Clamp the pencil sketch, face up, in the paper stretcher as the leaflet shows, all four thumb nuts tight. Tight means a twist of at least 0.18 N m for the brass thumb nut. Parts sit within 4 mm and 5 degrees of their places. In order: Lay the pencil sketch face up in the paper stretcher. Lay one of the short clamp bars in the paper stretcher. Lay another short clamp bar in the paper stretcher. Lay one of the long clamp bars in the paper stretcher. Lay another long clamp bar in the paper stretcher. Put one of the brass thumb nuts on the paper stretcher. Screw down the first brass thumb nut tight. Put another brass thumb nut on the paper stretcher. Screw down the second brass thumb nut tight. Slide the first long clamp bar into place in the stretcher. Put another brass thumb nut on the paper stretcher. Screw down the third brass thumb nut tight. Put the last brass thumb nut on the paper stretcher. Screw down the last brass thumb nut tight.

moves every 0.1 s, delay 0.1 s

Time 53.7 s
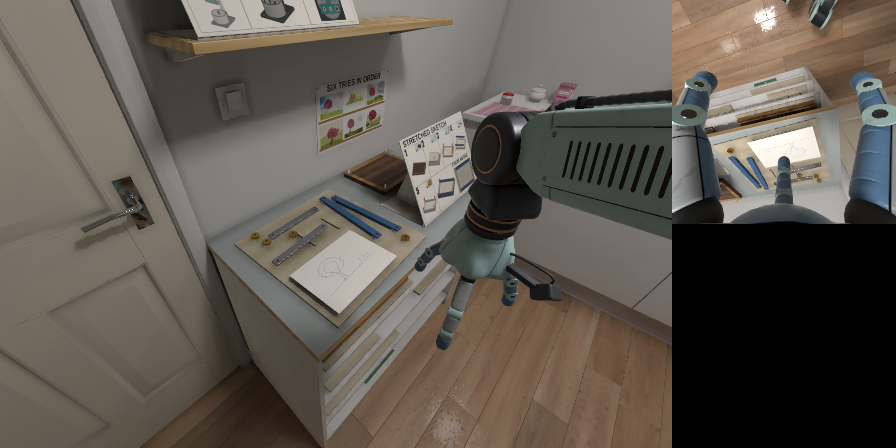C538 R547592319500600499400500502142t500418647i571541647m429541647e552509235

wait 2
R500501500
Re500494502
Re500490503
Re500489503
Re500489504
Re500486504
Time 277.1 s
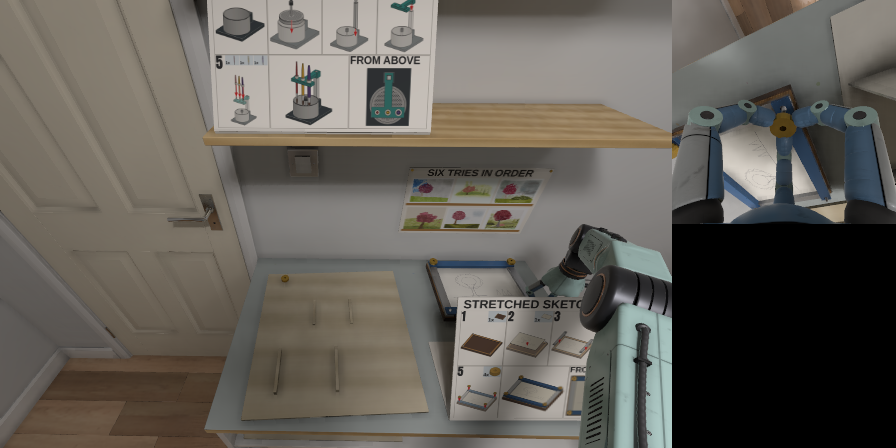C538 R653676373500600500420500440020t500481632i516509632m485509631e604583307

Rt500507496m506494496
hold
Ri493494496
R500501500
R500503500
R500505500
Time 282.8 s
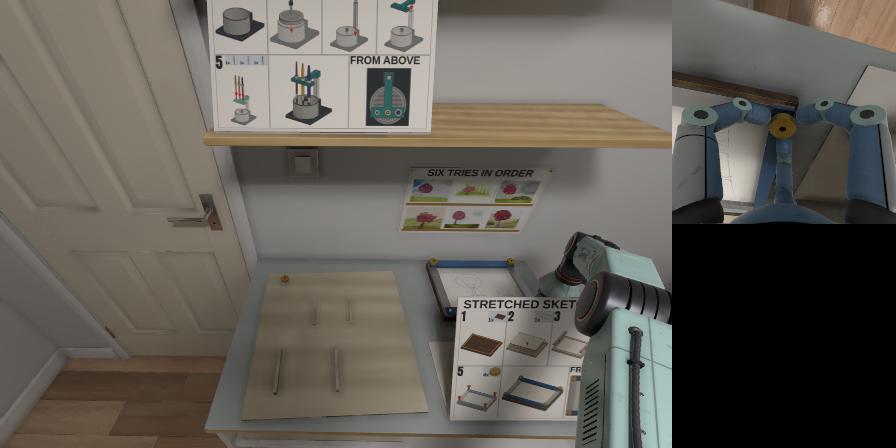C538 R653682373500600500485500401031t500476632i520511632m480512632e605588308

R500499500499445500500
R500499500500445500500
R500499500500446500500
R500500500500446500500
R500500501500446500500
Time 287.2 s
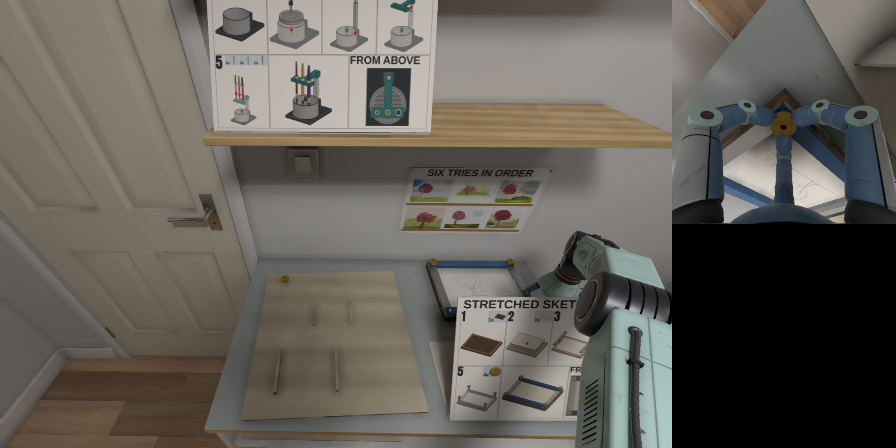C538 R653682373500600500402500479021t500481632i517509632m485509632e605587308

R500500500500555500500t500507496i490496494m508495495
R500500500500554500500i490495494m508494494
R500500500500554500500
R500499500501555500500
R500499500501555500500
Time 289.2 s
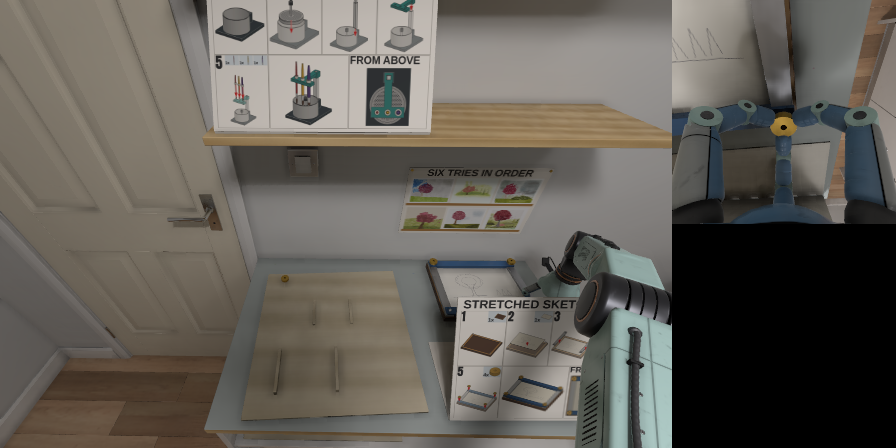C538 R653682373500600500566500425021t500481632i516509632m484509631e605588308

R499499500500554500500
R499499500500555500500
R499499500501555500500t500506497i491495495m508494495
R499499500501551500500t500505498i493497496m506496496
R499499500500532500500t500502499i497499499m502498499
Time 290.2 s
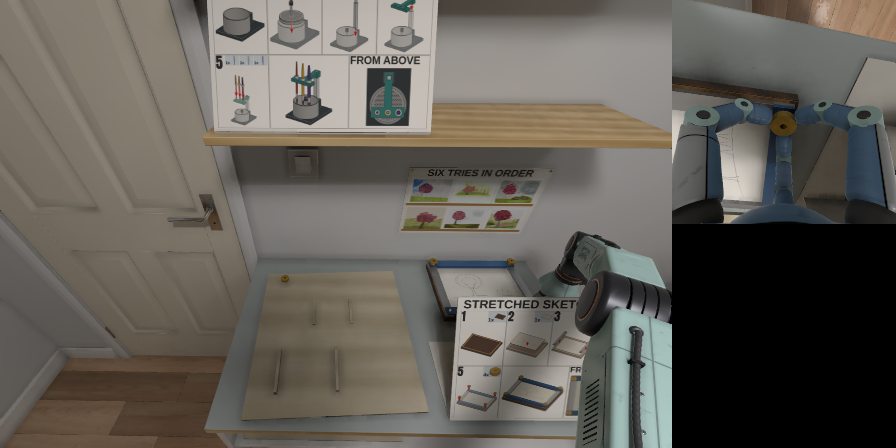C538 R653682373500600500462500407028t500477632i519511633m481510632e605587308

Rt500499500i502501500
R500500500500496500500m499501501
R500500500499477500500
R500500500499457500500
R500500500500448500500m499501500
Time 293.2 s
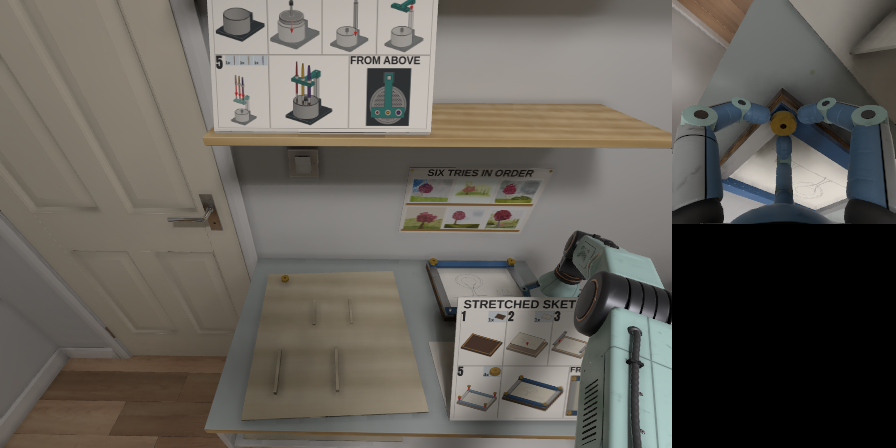C538 R653682373500600500404500474033t500476632i521512633m479512632e605587308

R500499500500468500500
hold
hold
R500501500500500500500t500505500i495498500m504498500
hold
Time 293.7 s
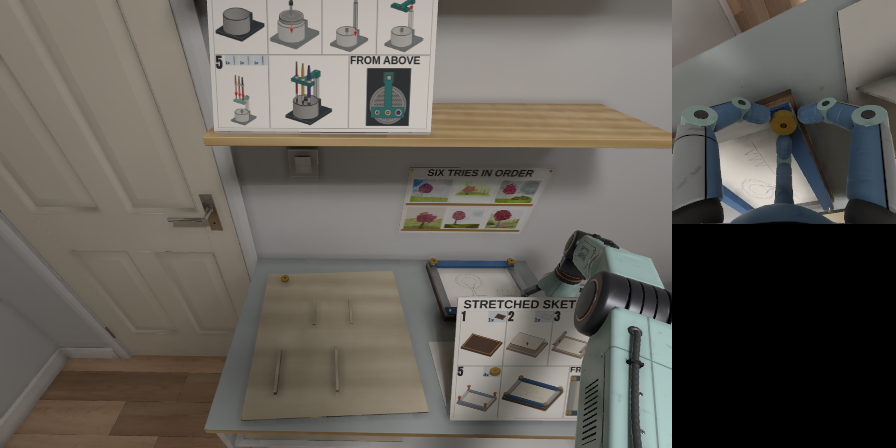C538 R653682373500600500421500439031t500477632i520512633m479512632e605587308

R500500500i495497500m504498500
Rt500499500i499499500m500499500
Rt500501499i497498498m503498498
Rt500504497i494496495m506496496
Rt500504498i495497496m505498497
Rt500502498i497498497m503499498
Rt500503498i496498497m503498498
Ri495497497m504497497
hold
Rt500505498i493496496m506496497
Rt500506498
hold
R500498500m506497497
Ri493495496
hold
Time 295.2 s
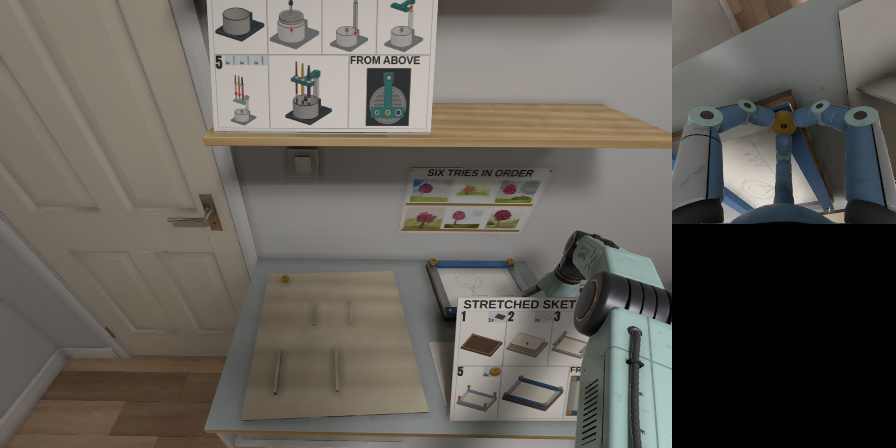C538 R653682373500600500421500439021t500481632i516509632m484509632e605587308

hold
R500499500500523500500
R500499500501546500500
R500499500501553500500
R500499500500554500500t500506496i491495494m507495495
R500499500500555500500
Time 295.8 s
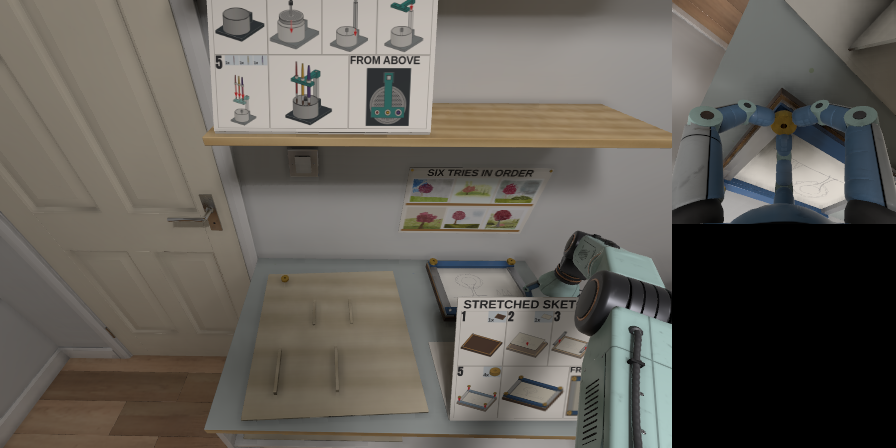C538 R653682373500600500400500499021t500481632i516509632m484509632e605587308

R500499500500555500500
R500499500500555501500
R500499500501554500500
R500499500501555500500
R500499500500554500500
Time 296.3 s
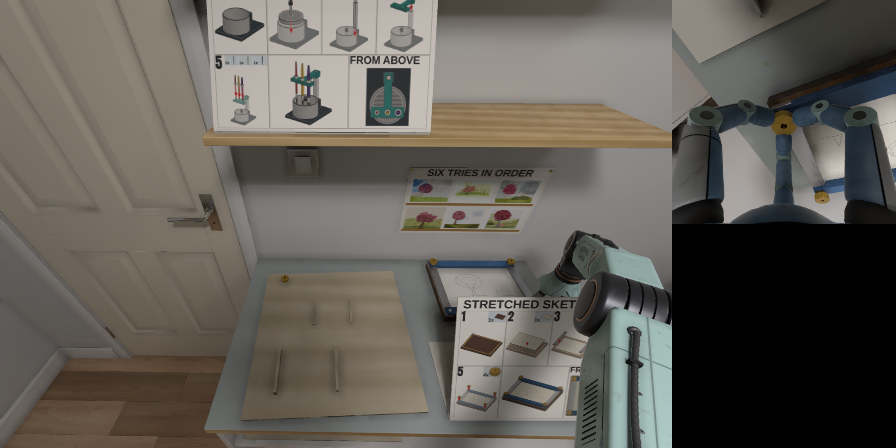C538 R653682374500600500448500585021t500481632i516509632m484509632e605588308

R500499500500554501500
R500499500501555500500
R500499500501554500500
R500499500500554500500
R500499500500554500500
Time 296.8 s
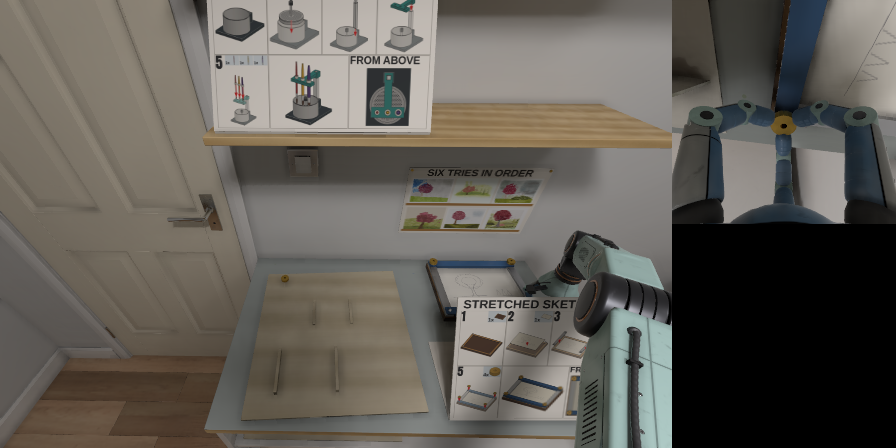C538 R653682373500600500545500589021t500481632i516509632m484509631e605588308

R500499500501555500500
R500499500501555500500i491495494m508495494
R500499500501555500500
R500499500500554500500
R500499500500554501500t500507496
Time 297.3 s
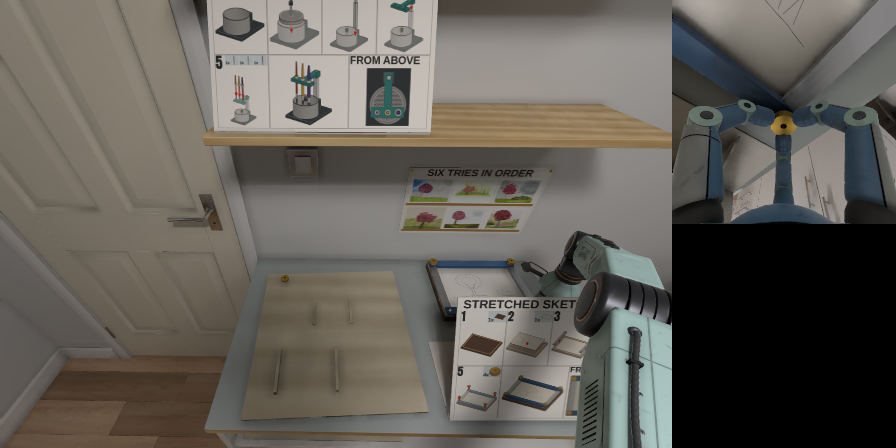C538 R653682373500600500600500507021t500481632i516509632m484508631e605588308

R500499500501554500500
R500499500501555500500
R500499500500555500500
R500499500500554500500
R500499500500555500500
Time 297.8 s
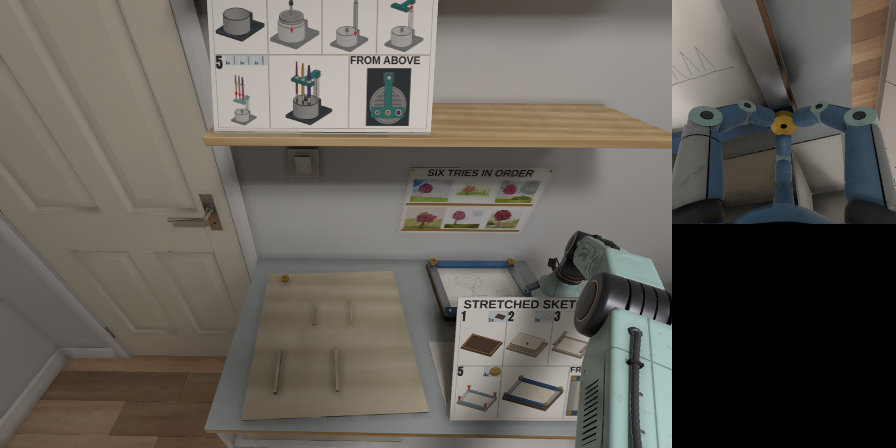C538 R653682373500600500558500419021t500481632i515509632m484508631e605588308

R500499500501555500500
R500499500501554500500
R500499500500551500500t500505497i493496496m507496496
R500499500500532500500t500502499i498499499m502499499
R500499500500511500500t500499500i501501500m499500500
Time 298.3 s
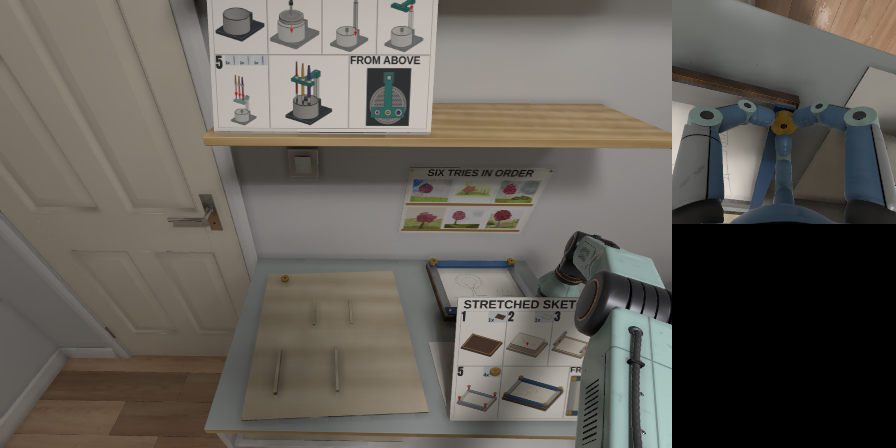C538 R653682373500600500466500406021t500481632i516509632m484509631e605587308

Rt500497500i503502500m497501500
R500499500500500500500t500496500i503502500m496502500
hold
Ri503501500
Rm499501500
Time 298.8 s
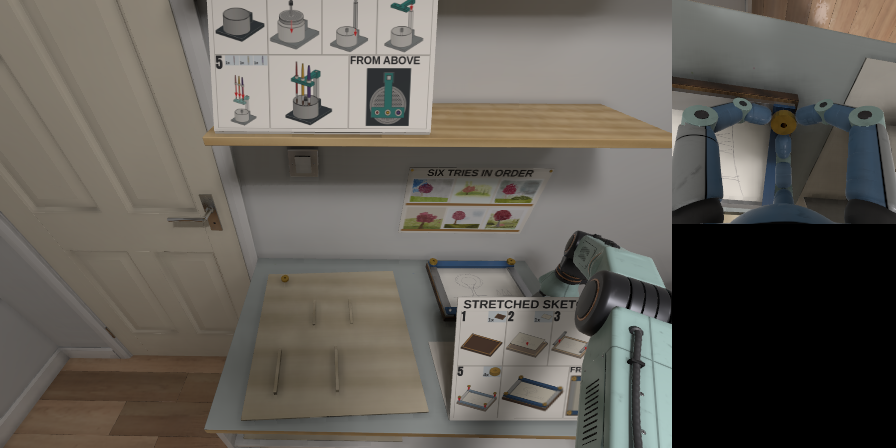C538 R653682373500600500462500407030t500476632i519512633m480511632e605587308

R500500500500496500500
R500500500500478500500
R500500500500458500500m499501501
R500500500499448500500
R501500500499446500500
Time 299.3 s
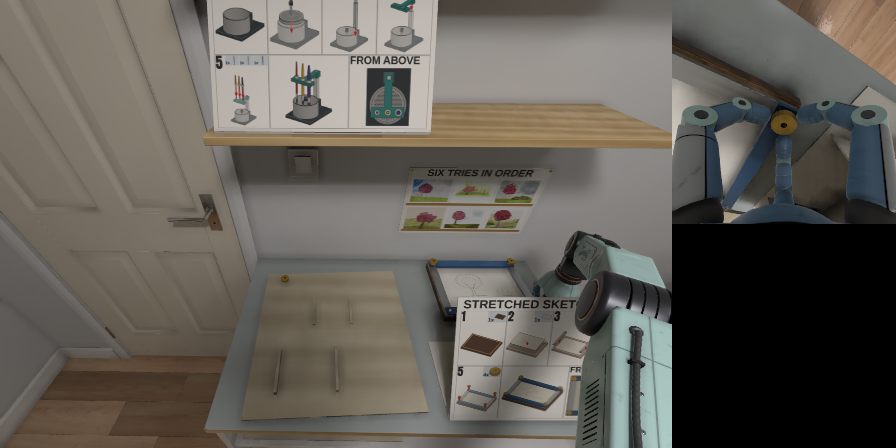C538 R653682373500600500504500400032t500476632i521512633m479512632e605587308

R500501500500447500500
R500501500500447500500
R500500500500446500500
R500500500500446500500
R500500500500446500500
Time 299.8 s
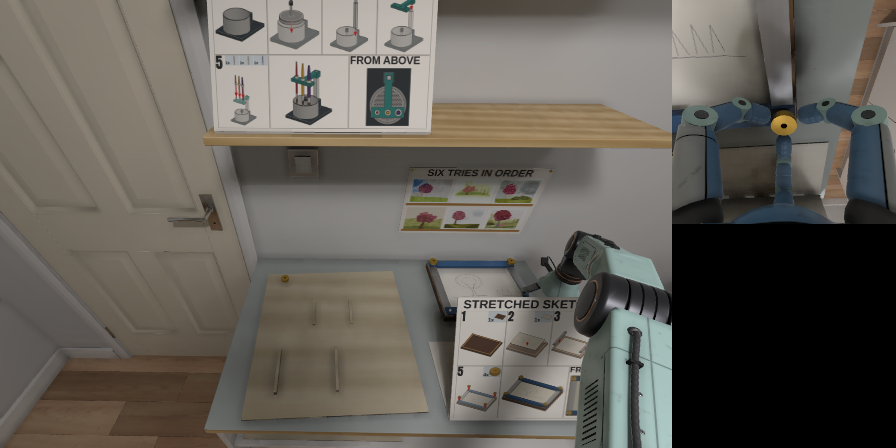C538 R653682373500600500587500451032t500476632i521512633m479512633e605588308

R500500500500446500500
R500500501500446500500
R500500501499447499500
R500500500499446499500
R500500500500447500500
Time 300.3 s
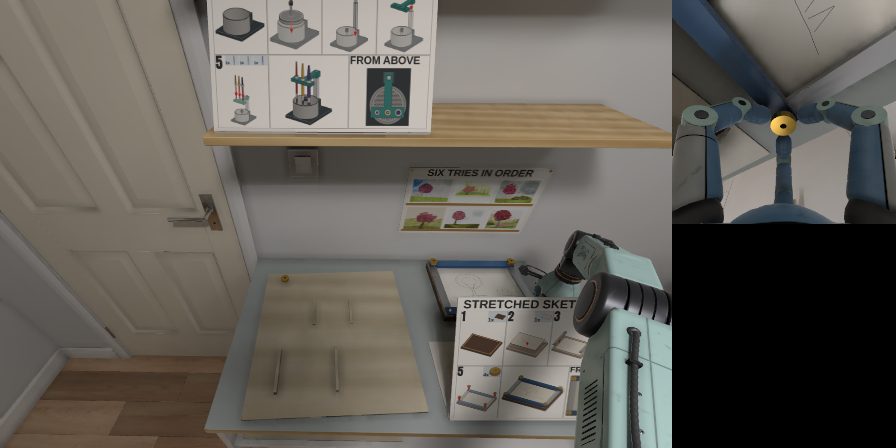C538 R653682374500600500588500548032t500476632i521512633m479512633e605588308

R500500500500446500500
R500500500499446500500
R500500500499446500500
R500500500500447500500
R500500500500446500500
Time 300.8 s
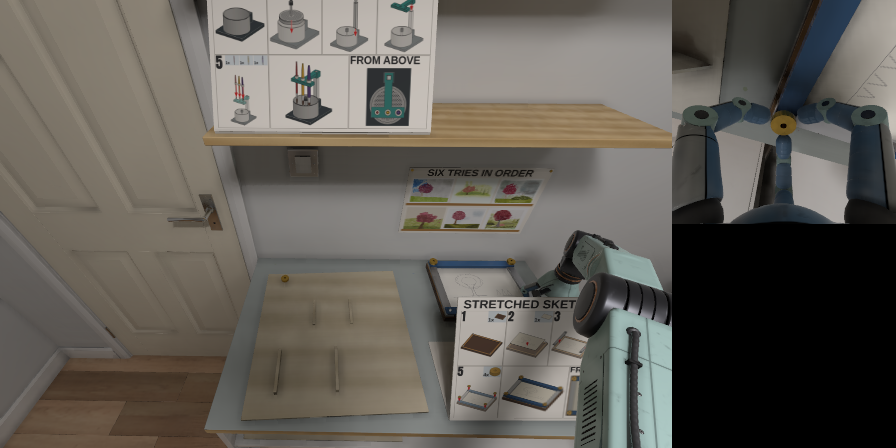C538 R653682373500600500506500600032t500476632i521512633m479512633e605588308

R499500500500450500500
R499500500500469500500
R500499500500489499500
R500500500
Rt500505500i496498500m505498500
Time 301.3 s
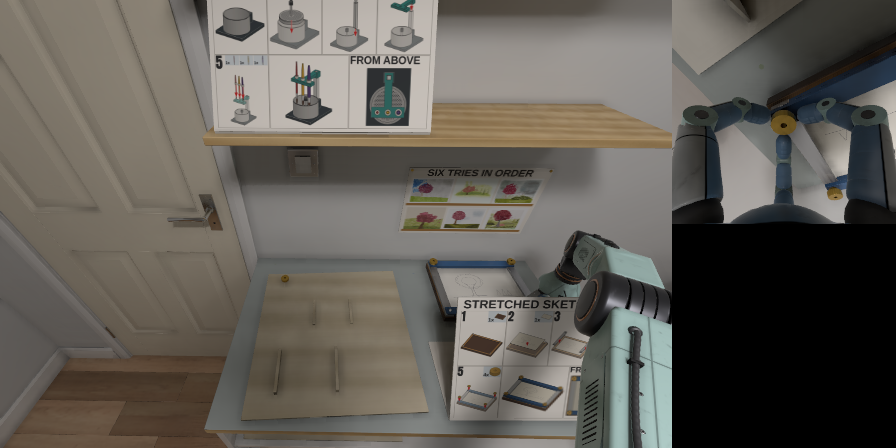C538 R653682374500600500450500586032t500476632i521512633m479512633e605587308

hold
Ri496498500m505497500
Rt500499500i499500499m501499499
Rt500501498i497498497m503498497
Rt500503498i496497497m505497496
R500500500500504500500t500503498
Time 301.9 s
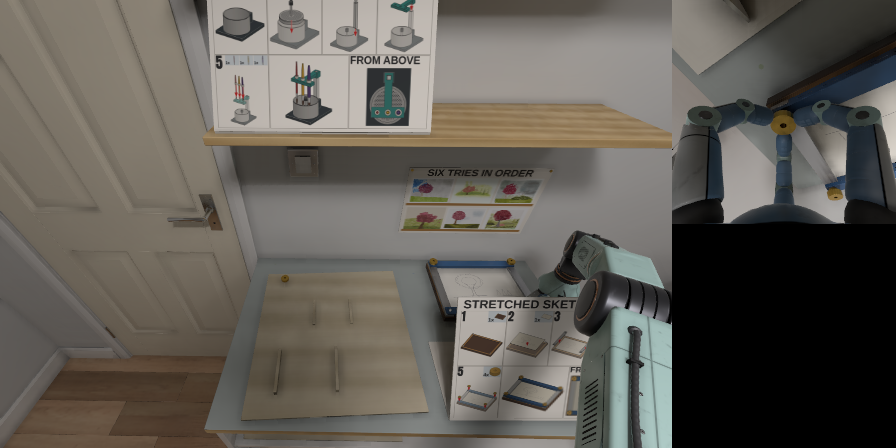C538 R653682374501600500450500587023t500479632i517510631m483510632e605587308

R500500500500523501500t500503499i496498498m505497497
R500499500500543501500t500503498i495498498
R500499500500553500500t500504498i495498497m505496496
R500500500500555500500i494497496m507495495
R500500500501555500500t500505497i493496496
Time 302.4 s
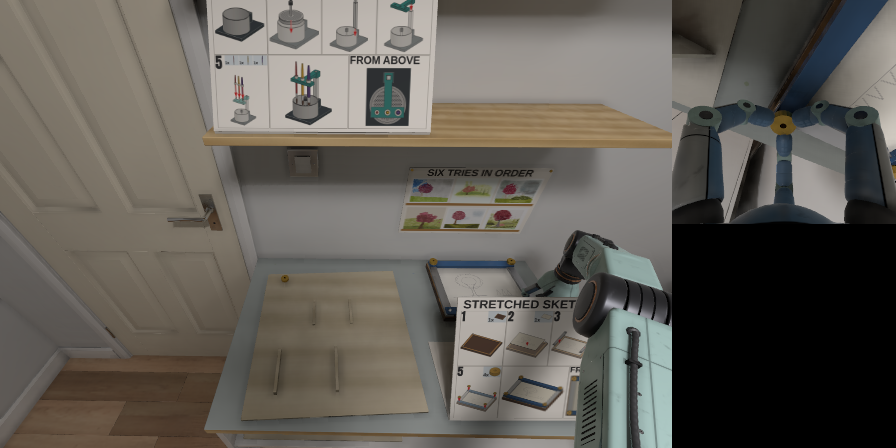C538 R653682374500600500513500599022t500480631i516509631m484510631e605588308

R500499500501554500500i493496496m508495495
R500499500500554500500
R500499500500555500500
R500499500501555500500
R500499500501554500500
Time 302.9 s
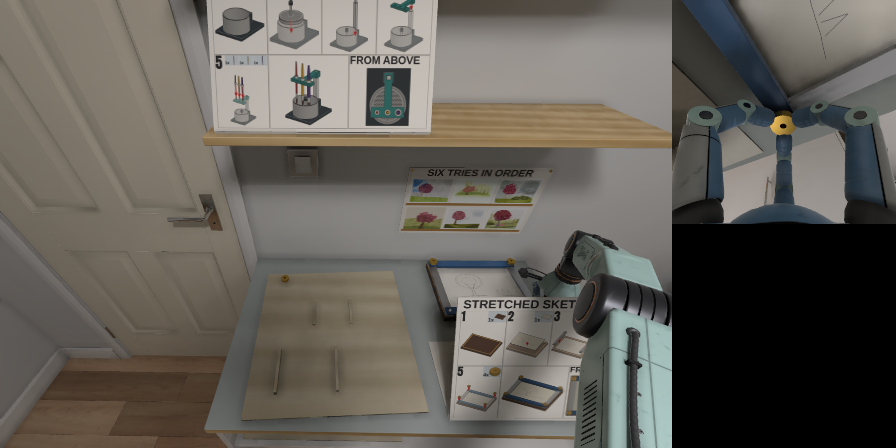C538 R653682373500600500591500541021t500480631i516509631m484509631e605589308

R500499500500555500500
R499499500500555500500
R499499500501555500500
R500499500501555500500
R500499500500555500500
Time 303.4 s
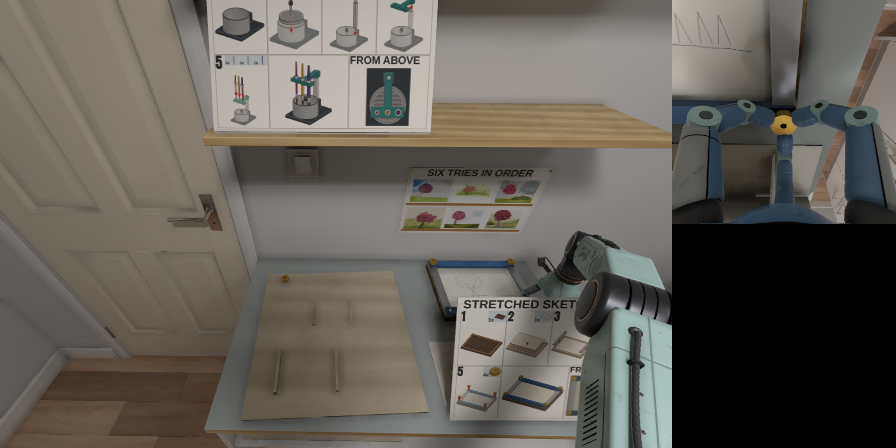C538 R653682373500600500582500443021t500480631i516508631m485510631e605588308

R500500500500551500500t500504498i492499496m505495497
R499500500500531500500t500502499i493502497m502494498
R499500500500511500500i492504497
Rt500503498i491502496m503492496
Rt500504498i491501495m505491495
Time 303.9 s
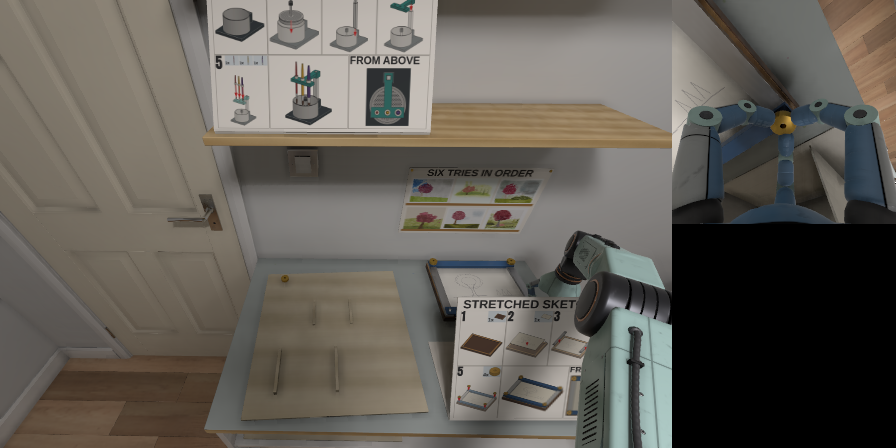C538 R653682373500600500536500407021t500481631i516508631m485511632e605587308

Rt500507496i489496493m508490492
Rt500512492i483491487m516486486
R499501500500501500500t500515490i480489483m519485482
R499501500500507500500
R499502500500514500500m519484482
R499502501500517500500
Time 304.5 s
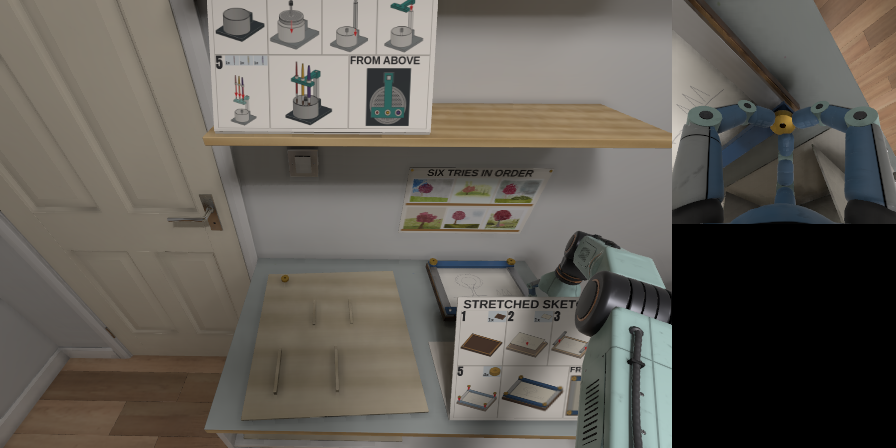C538 R653682373500600500528500404021t500481631i515509630m486511631e605587308

R499502501500518500500
R499503501500518500500
R500503501500517501500
R500503501500510501500
R500503501500504500500
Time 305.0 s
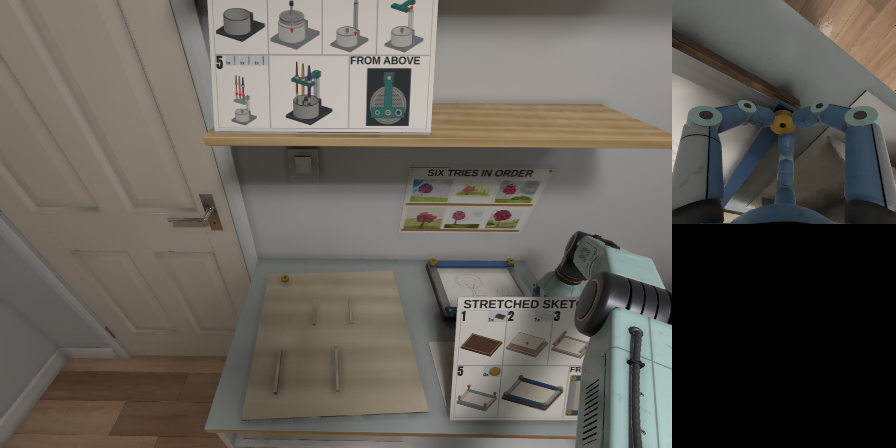C538 R653682373500600500497500400021t500481631i516509630m486511631e605588308

Rm517482482
hold
hold
R500503501500505500500
R500503501500510500500
R500503501500511500500
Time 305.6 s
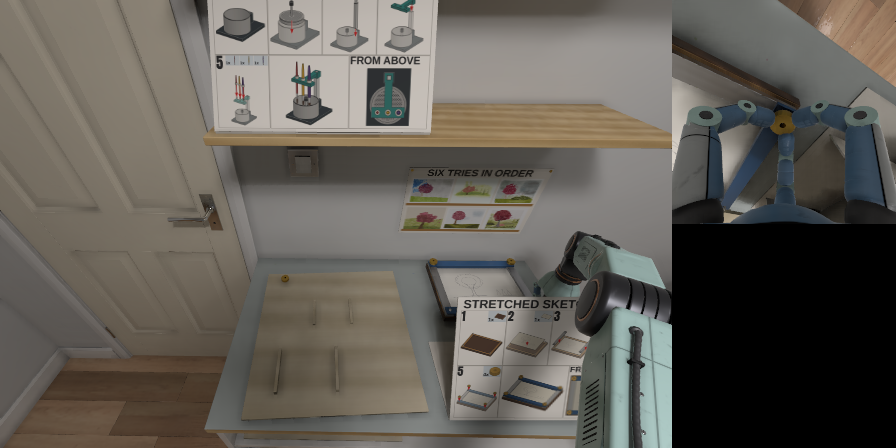C538 R653682373500600500494500400021t500481631i516509630m486511631e605587308

R500504501500511500500
hold
R500504501500503501500i478491483m516481482
hold
hold
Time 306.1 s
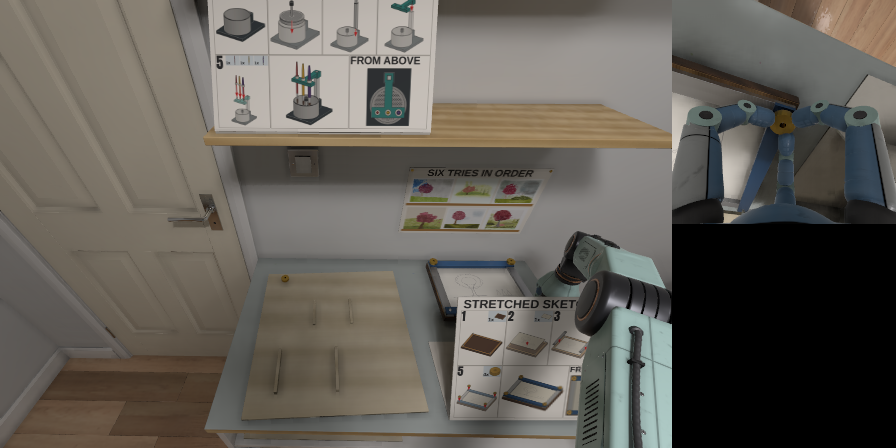C538 R653682373500600500480500402021t500481631i516509630m486511631e605587308

R500502501
R500500501t500512493i483493488m515487487
Rt500504498i493497497m505494497
Rt500499500i501500500m499500500
Rt500496500i503501500m497501500
Rt500495500i504502500m496502500
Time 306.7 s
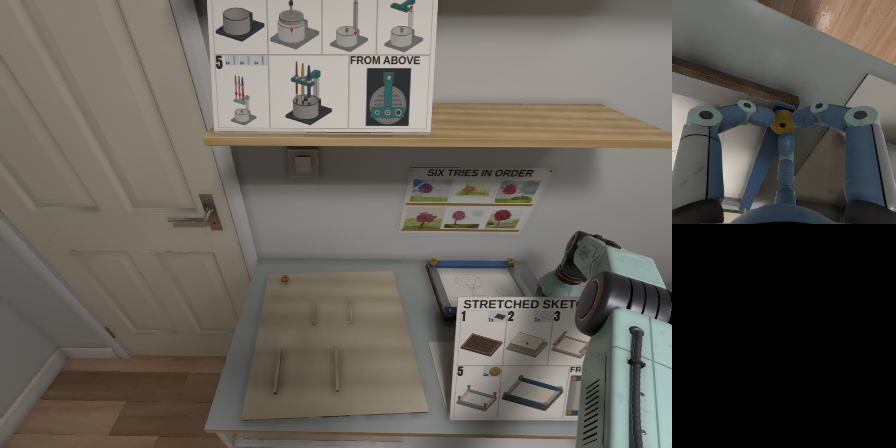C538 R653682373500600500479500402021t500481631i516509631m486512632e605587308

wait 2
Ri501501500m497500500
Rt500499501i502501501
Ri502502501m497499500
hold
Rt500500501i501501501m499500501
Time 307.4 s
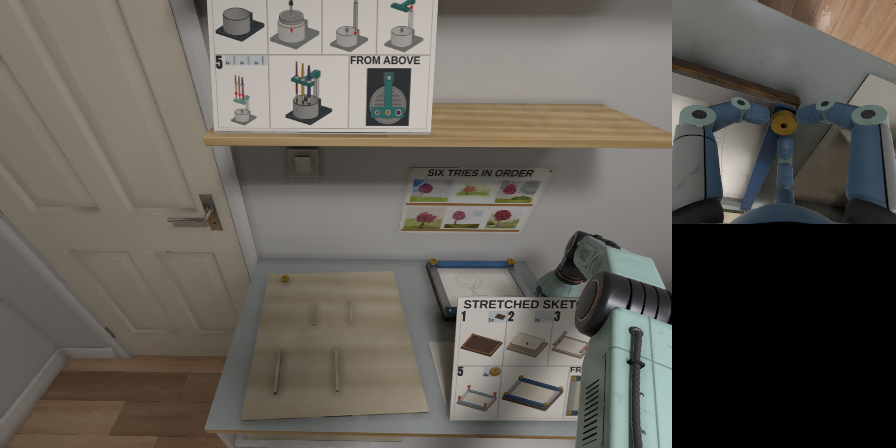C538 R653682373500600500479500402033t500475632i521512632m480513632e605587308

hold
hold
hold
R500501500
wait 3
R500496500
R500492500
